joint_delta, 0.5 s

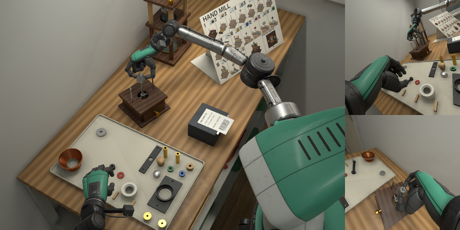R joints 111 67 -84 63 112 -71 -6, 618 -432 1015, -5 35 -94, 99 14 0, 18, tips 16 23 107, 17 68 108, 6 45 63, -10 43 56, -22 42 51. L joints 75 32 -51 86 104 -52 -26, 591 -25 980, 1 -55 -83, -41 76 -51, 16, tips 15 -32 124, 21 -62 125, 4 -62 125, -13 -63 122, -28 -65 109. Torso joints 178. Base. Camera 256 473 2004, 16 -61 -78, -97 -25 -1

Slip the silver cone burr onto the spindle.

R436521501530513559482485t501512495i502487494m500500500r500499500l501499500 L500500500500500500500501t500500500i500500500m500499500r500499500l500501500 B500500500
